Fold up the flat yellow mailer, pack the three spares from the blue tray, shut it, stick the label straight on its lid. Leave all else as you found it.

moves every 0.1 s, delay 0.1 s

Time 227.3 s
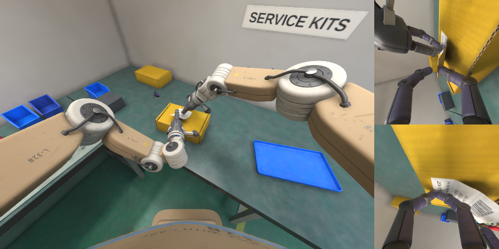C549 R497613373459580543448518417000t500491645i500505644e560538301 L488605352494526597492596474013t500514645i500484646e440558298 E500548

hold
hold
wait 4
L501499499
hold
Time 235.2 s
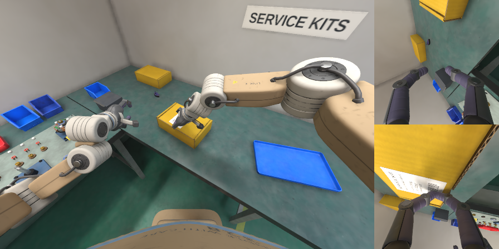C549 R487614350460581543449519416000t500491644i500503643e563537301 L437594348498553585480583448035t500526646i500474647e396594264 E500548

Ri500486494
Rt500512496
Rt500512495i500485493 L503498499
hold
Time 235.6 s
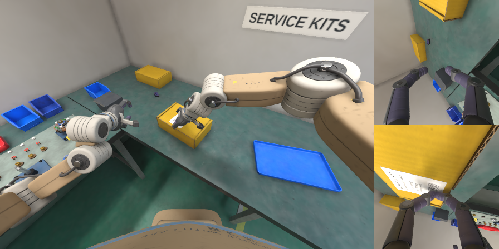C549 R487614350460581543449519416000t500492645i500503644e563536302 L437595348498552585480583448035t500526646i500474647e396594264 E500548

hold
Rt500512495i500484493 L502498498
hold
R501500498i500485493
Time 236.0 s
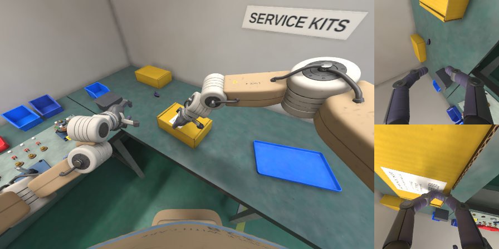C549 R487614350460581543449519416000t500491645i500502644e563536302 L437594348498552585480583448035t500526646i500474647e396594264 E500548

R501494499t500505497i500494497
R502485498t500491500i500512501
R510473491t500481500i500524502
R521465483t500482501i500524502
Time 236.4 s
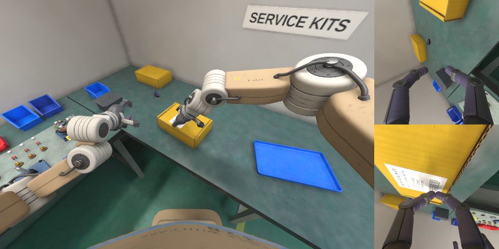C549 R489608349460581543449519416010t500484646i500510645e566533301 L437595348498552585480583448035t500526646i500474647e396593264 E500548

R533462474499501500500e536469495
R541463468498503499500i500508500
R546467464497507496500
R550472462495511493500
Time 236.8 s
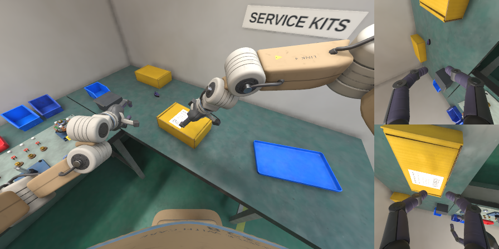C549 R502595339462582543446518418038t500472646i500527647e578523299 L437594348498552585480583448035t500526646i500474647e395593264 E500548

R553477462492515491500
R553480464491518490500e512466483
R548483468492518491500e506463480
R541486473493515492500e503465479
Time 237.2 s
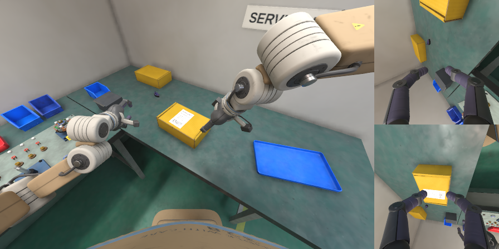C549 R523586324481589541432518429039t500472646i500528646e587510293 L437594348498552585480583448035t500526646i500474647e396594264 E500548

R525491483496509494500e501479487
Re498493496
R502499498499501499500
hold
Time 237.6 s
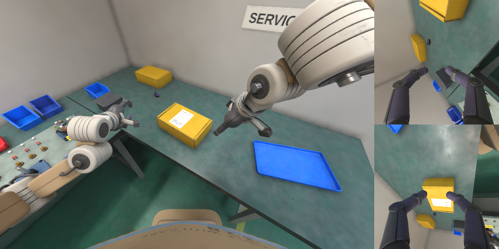C549 R532584318490592539425519436039t500472646i500528646e588500287 L437595348498552585480583448035t500526646i500474647e396594264 E500548

hold
hold
R500499499
hold
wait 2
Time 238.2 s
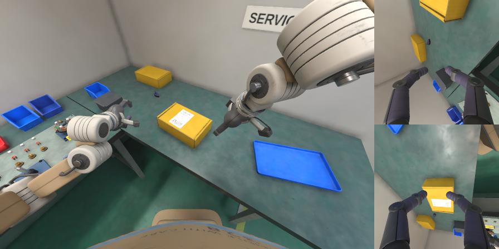C549 R532584318491592539425519436039t500472646i500528646e588500287 L437594348498552585480583448035t500526646i500474647e396594264 E500548

hold
hold
hold
hold
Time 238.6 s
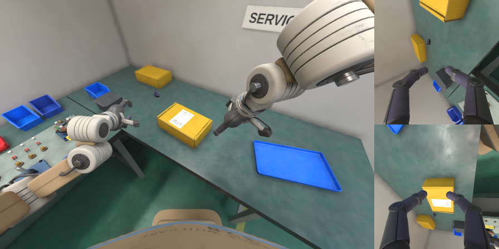C549 R532584318491592539425519436039t500472646i500528646e588500287 L437594348498552585480583448035t500526646i500474647e396594264 E500548

hold
hold
hold
hold
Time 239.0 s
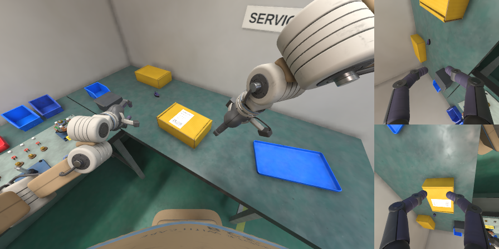C549 R532584318491592539425519436039t500472646i500528646e588500287 L437594348498552585480583448035t500526646i500474647e396594264 E500548

done
